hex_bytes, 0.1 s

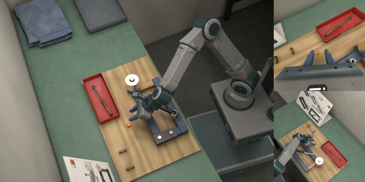R -115 1378 712, -64 77 1, 5 3 100, 36. Camera 1475, -6 85 52, 100 7 0

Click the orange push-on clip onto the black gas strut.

7F27BE8808297F07B6AC1
